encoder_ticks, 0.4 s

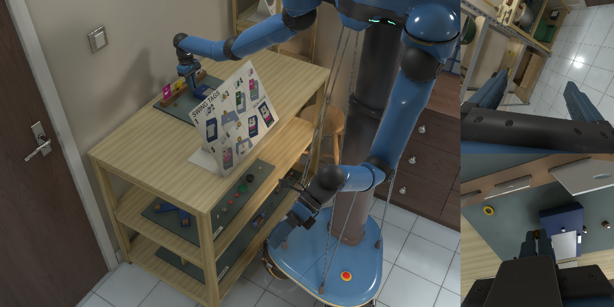R joints 87 44 37 0 -91 -1, 113 -766 83, -1 17 -99, -100 -7 0, 9. L joints -2 10 117 7 -73 109, 635 169 307, 81 -15 -57, -58 -34 -74, 94. Torso joints 775. Base. Camera 1245 651 1380, -50 -52 -69, -70 71 -4
3032,2554,2471,2047,1008,2042,9,2026,2167,3383,2131,1218,3291,94,775,0,0,2048

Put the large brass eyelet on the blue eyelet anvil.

3085,2543,2485,2041,1006,2005,7,2025,2168,3381,2130,1218,3291,94,775,0,0,2048
